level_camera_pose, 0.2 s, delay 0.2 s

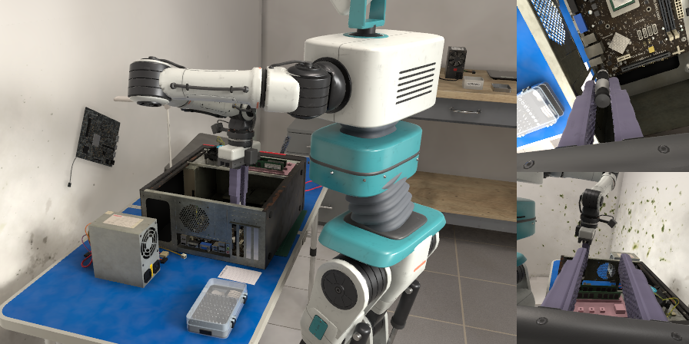R 122 387 1603, -49 -1 -87, -87 0 49, 42. L -47 582 1200, -4 99 -11, 54 11 84, 17. Base. Camera 739, 0 38 93, 100 -1 0
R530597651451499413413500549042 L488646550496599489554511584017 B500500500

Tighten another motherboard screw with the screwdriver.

R530596651451499413413500549042 L488646550496599489490510599000
